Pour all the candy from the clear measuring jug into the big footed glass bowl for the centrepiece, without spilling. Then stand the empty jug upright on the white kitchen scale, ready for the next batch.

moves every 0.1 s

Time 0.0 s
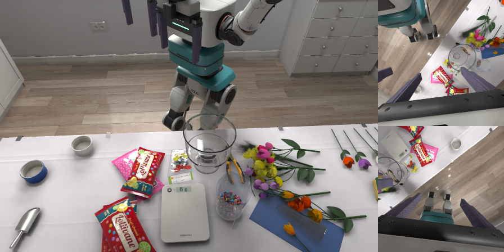C546 R453606478500600500425500566128e432553549 L491606434500600500575500434128e561559452

hold
L503503497501497501500
L509507492503493502500e512513488
L517513485506488504500e521526478
L524519479509483505500e529537473
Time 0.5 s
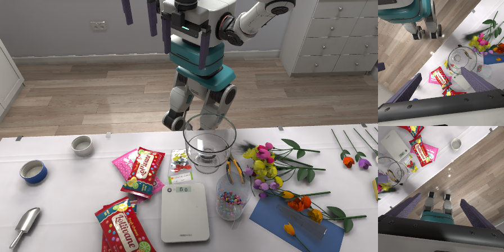C546 R453606478500600500425500566128e432553549 L496610430495600506583508445128e566565447

L529523475510480506500e534539478
L531525474510479506500
L531526474510479506500e535539490
L531527473510479506500e533541493
L531528472510480506500
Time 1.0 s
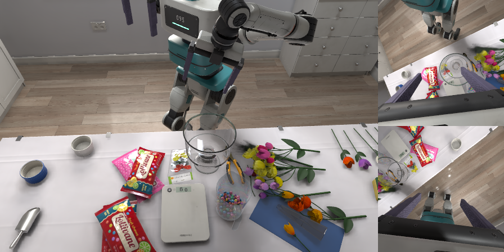C546 R453606478500600500425500566128e432553549 L513624415477595520595526486128e585587439

L531527473509480506500
L531527474509480505500
L531528474509480505500
L530529473509480506500
L530529472509480506500
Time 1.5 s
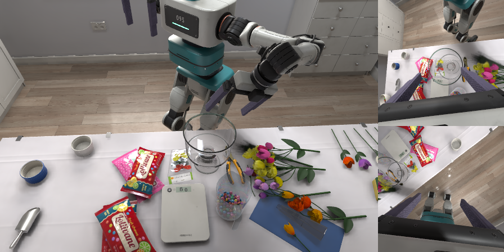C546 R453606478500600500425500566128e432553549 L531640400457587524589537528128e599606442

L530530473510479505500
L529531473510479505500
L529531472509479506500
L528531472509478506500
L527532473510477506500
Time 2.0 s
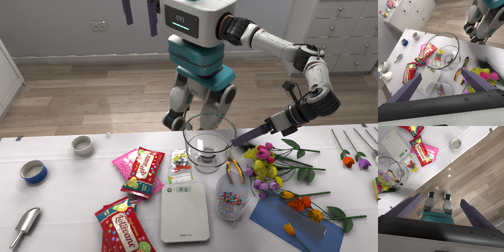C546 R453606478500600500425500566128e432553549 L547657385438576518564536568128e604617445

L526532472511476507500
L524532472511476507500
L521531474511476507500
L517530475511475507500
L515529477511475507500
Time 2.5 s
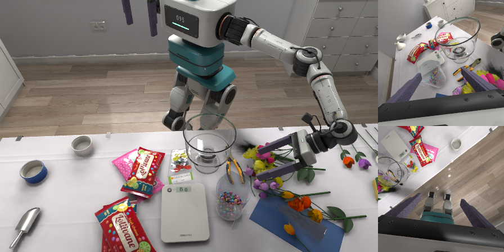C546 R453606478500600500425500566128e432553549 L559674371423563501520524595128e603618445

L511527479511475507500
L506525481511475507500
L502522484510477506500
L499517488509480506500
L497513492508484505500
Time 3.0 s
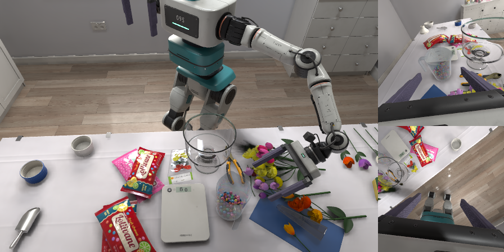C546 R453606478500600500425500566128e432553549 L561686363419555478477504597128e605621446

L497509495505489503500
L497504497503494501500
hold
hold
L499501500
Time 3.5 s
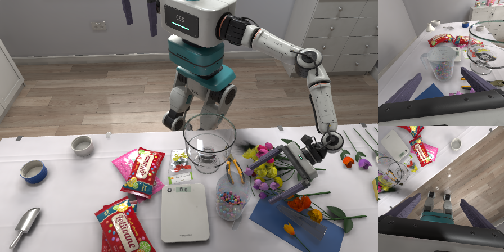C546 R453606478500600500425500566128e432553549 L560688362420555474469500595128e606622448

L493505498
L486509496
L477515494
Re500500500 L469519493e484501485
L465523492e480506485
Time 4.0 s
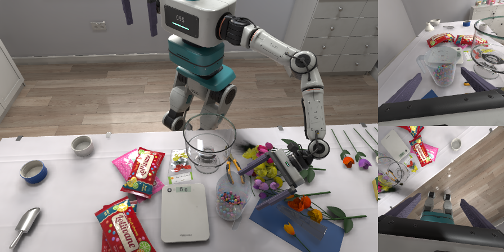C546 R453606478500600500425500566128e432553549 L549695359420555474469500595128e601621442

L464525491500499500500e478510484
L467522490e479512486
L474519491e482514489
L479515494
L485511495
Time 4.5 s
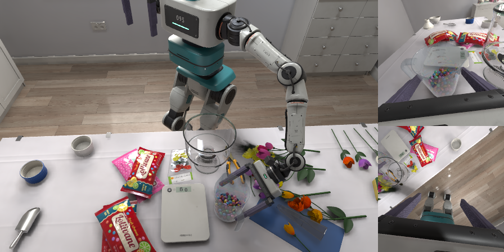C546 R453606478500600500425500566128e432553549 L533706354420554474469500595128e590627435

L490506496
L494504498
L497502499
hold
hold
L500500500500500500460
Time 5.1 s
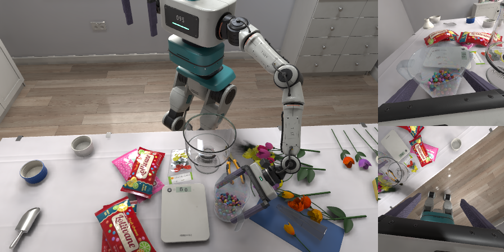C546 R453606478500600500425500566128e432553549 L531707353420554474469500595128e587629433

L501500500500500500460
L500500500500500500460
L500500500
hold
L500500500500500500490
L500499500500500500490
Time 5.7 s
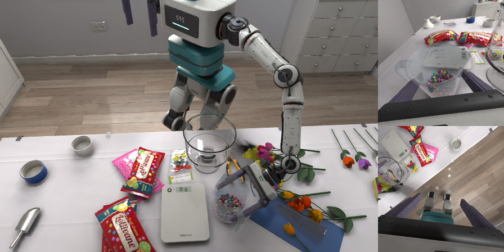C546 R453606478500600500425500566128e432553549 L531707353420555474468500595118e587629434

L500494500500500500490
L500488500
L500479500
L500473500
L499471500
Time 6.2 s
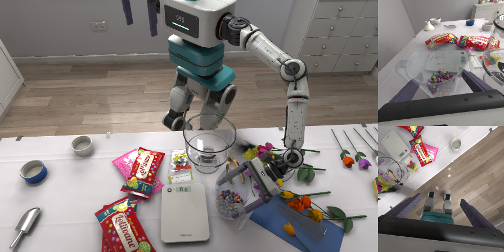C546 R453606478500600500425500566128e432553549 L531698353421555474468500595118e591625435

L499473501
L499479501
L500485501
hold
L500497500
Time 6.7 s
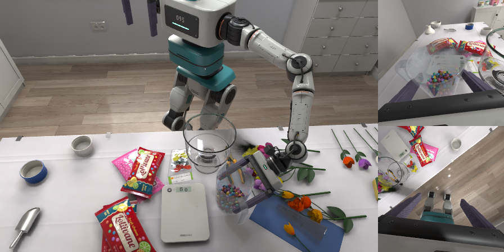C546 R453606478500600500425500566128e432553549 L531691354421555474468500595118e596621438

hold
hold
L500490500499500500500
L500480501498499500500
L500470502495499499500
L500463502491499499500
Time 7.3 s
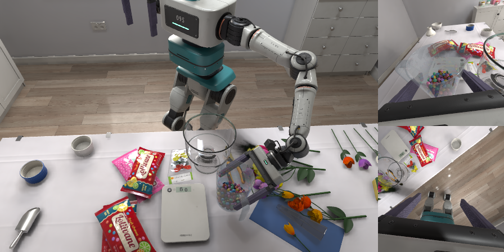C546 R453606478500600500425500566128e432553549 L531684354421555471467504594118e600620442

L499460502487498498500
L499461503483498497500
L499463504482498496500
L499467505482498496500e517507522
L498470505482498496500e514507519
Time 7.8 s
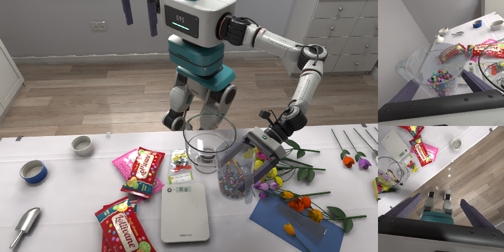C546 R453606478500600500425500566128e432553548 L530664355428549451465535587118e612622455

L498473506482498496500
L498476507482498495500
L498480508482498495500
L498484508483499495500
L498488508484499495500
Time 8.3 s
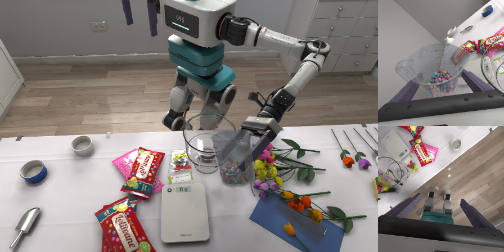C546 R453606478500600500425500566128e432553548 L529652359434536434466565568118e618621464

L497490508485499496500e504502510
L496493509486500496500e504516510
L496493509486500495500e503524510
L497495509485499494500e501531511
L497493509483500494500
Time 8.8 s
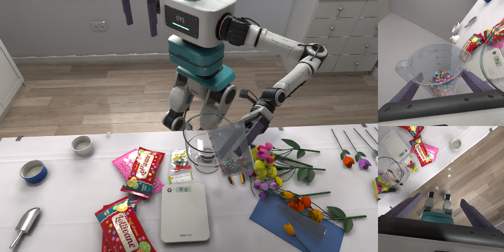C546 R453606478500600500425500566128e432553549 L528648363438522424472584547118e620631470

L497492509482501494500
L497491508482500494500
L496490508482500494500
L496490509483500495500e491535514
L497491509485500495500e490532513
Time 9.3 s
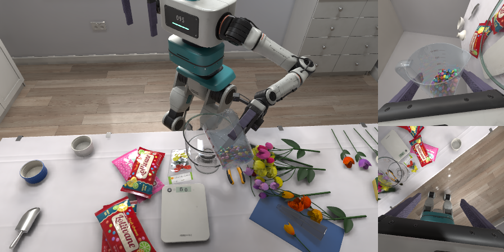C546 R453606478500600500425500566128e432553549 L526644368440503420483597516118e617650477

L497491509487500495500e490526511
L497492508488501496500
L498493507489500497500
L498494506490500497500
L497494507491500497500
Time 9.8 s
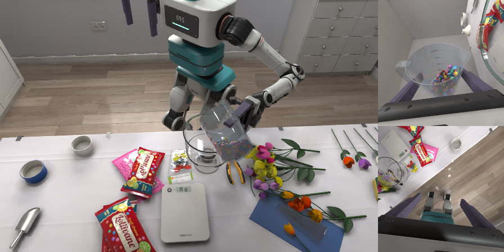C546 R453606478500600500425500566128e432553549 L524640372439490421491599494118e612661482

L498494507492500497500
L498495507492500497500
L498495506492500497500
L498494506491500498500
L498495507492500498500
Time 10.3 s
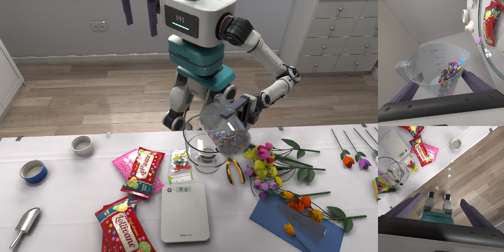C546 R453606478500600500425500566128e432553549 L523638376439481423496598479118e610666486

L498495507492500497500
L497494507492500497500
L497495506492500498500
L497495507492501498500
L498496507492500497500
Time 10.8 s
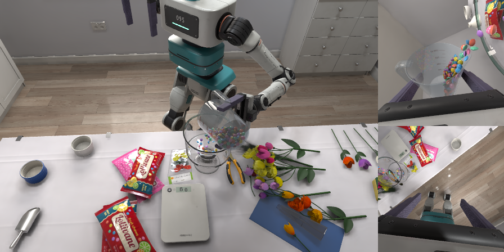C546 R453606478500600500425500566128e432553549 L522636379437473427501593464118e607669488

L498496507492500497500
L498495507492500498500
L498496507493500497500
L497496507493500497500e502498501
L497496507493500498500e502497500
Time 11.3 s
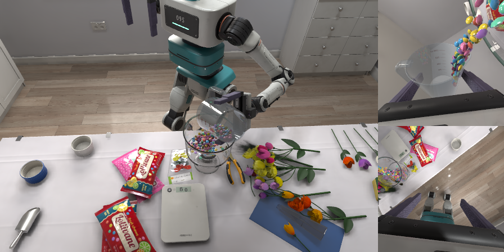C546 R453606478500600500425500566128e432553549 L521633383436466431506587451118e607670490

L498497505494500498500e501499500
L499498503495500498500e501499500
L500499502497500499500
hold
L500500501
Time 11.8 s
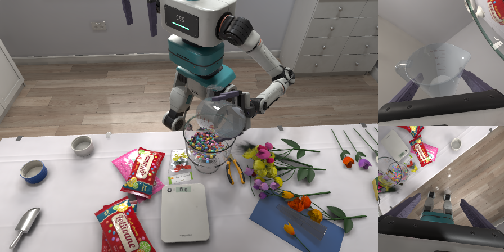C546 R453606478500600500425500566128e432553549 L520633385435462434509583444118e607669490

hold
hold
hold
hold
hold
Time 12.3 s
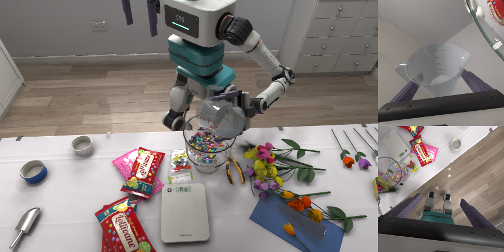C546 R453606478500600500425500566128e432553549 L520633385435462434509583444118e607669490

L501500496504500501500
L503501491509500503500
L505503486515500505500
L506504483520500507500
L506505482522500508500e500498491
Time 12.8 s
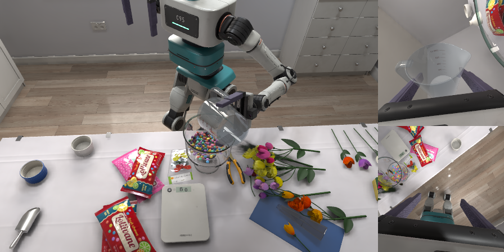C546 R453606478500600500425500566128e432553549 L522634379437473427502593464118e608667488

L506506481524500508500e498500489
L506509481524500508500e498498487
L506511482524500509500e500494486
L506512484524500509500e505487484
L506512485525499508500e508482482
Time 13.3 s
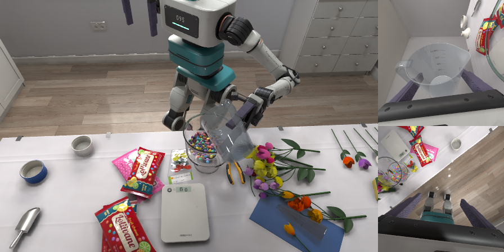C546 R453606478500600500425500566128e432553549 L525639369439499421485598510118e609664480

L505513487525499508500e506482482
L504512488524500508500e505481483
L502510487524500508500e507471479
L497509486524501508500e509459474
L487511484524502507500e505451468
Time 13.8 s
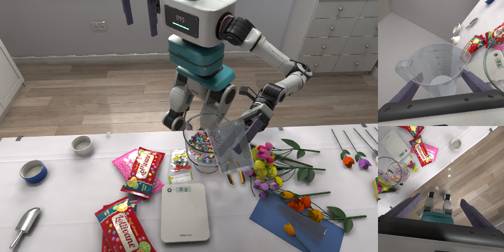C546 R453606478500600500425500566128e432553549 L526646362437526427470579554118e614648468

L477513483523503507500e497447463
L471517484522504507500e489447462
L469521486522505506500e480453462
L470523487520505505500
L474524489517504504500
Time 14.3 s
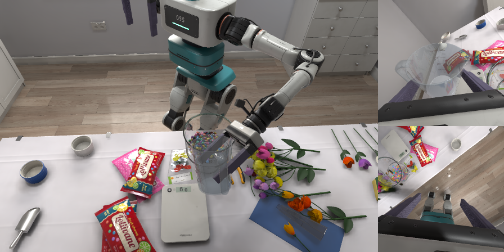C546 R453606478500600500425500566128e432553549 L511656353427545449468544584118e606621447

L477526490516504503500e467474470
L475532490518504503500e459485469
L472541491522505503500e447498465
L474546492520505503500e444511469
Re500500501 L480549494515504503500e447524477
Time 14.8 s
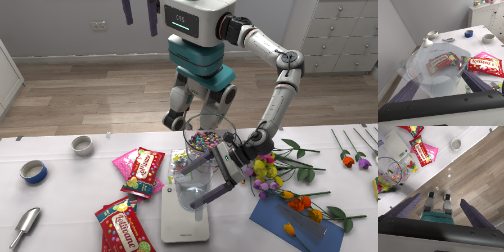C546 R453606478500600500425500566128e432553549 L497676348420554476476508597118e581615430

L487547495508502502500
L492544496
L496537497500500499500
L499529498
L500521499
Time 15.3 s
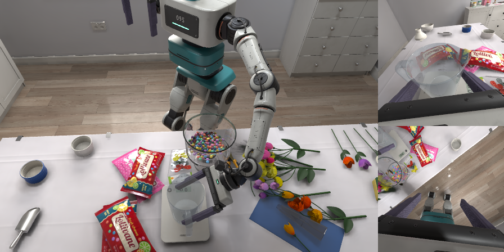C546 R453606478500600500425500566128e432553549 L492698347418555482479500598118e564631425

L500515500
L500509499
L500505499
L500502500
L501502500500500500500
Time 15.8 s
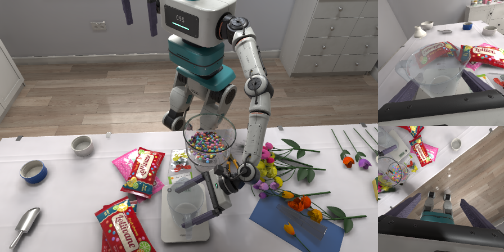C546 R453606478500600500425500566128e432553549 L492703346418554482478500598118e561635426

hold
hold
L501502500500500500510
hold
hold
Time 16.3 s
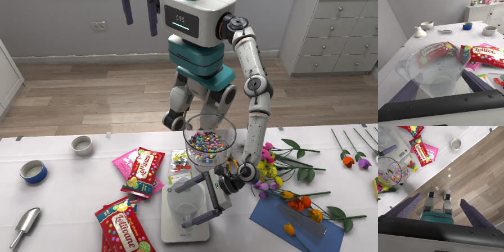C546 R453606478500600500425500566128e432553549 L492703346418554482478500598128e560635426

hold
hold
L504496501
L511493502
L519487504
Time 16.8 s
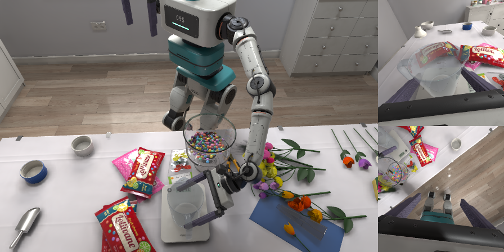C546 R453606478500600500425500566128e432553549 L494702347418554482478500598128e564633426

L525482505
L530476506
L533473507
L533469507
L531467507e529480511
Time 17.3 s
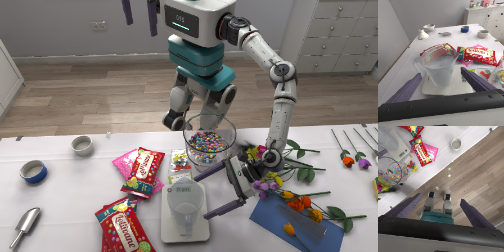C546 R453606478500600500425500566128e432553549 L510688350418554481478500597128e582623430

L526468506
L519470505
L513477503
L508483501
L504490501
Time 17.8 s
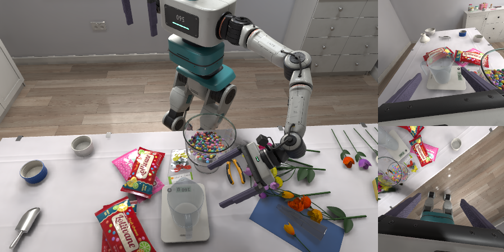C546 R453606478500600500425500566128e432553549 L520674353418554482478500598128e592617436

hold
hold
hold
hold
hold
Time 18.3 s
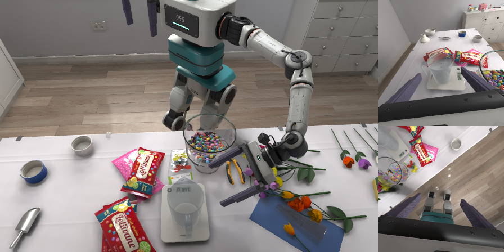C546 R453606478500600500425500566128e432553549 L520673353418554482478500598128e592617436

hold
hold
hold
hold
hold
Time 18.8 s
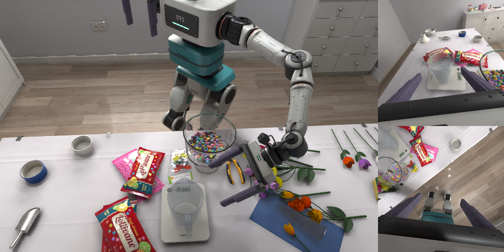C546 R453606478500600500425500566128e432553549 L520673353418554482478500598128e592617436

done
